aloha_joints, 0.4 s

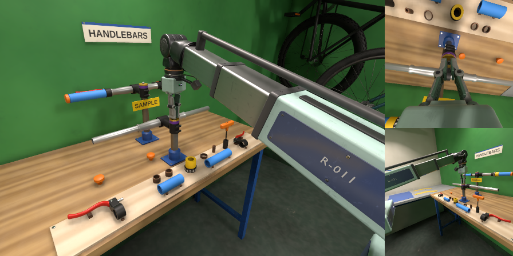R joints 8 104 126 126 0 -104 -21, 733 -94 993, 0 0 -100, -23 97 0, 8. Torso joints 553. Base. Camera 212 314 1242, 65 -63 -42, -68 -73 3
[0.137, 1.823, 0.126, 0.126, 0.001, -1.821, -0.368, 0.08, 0.553, 0.000, 0.000, 0.000]

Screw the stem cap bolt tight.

[0.136, 1.823, 0.126, 0.126, -0.001, -1.821, 0.765, 0.00, 0.553, 0.000, 0.000, 0.000]
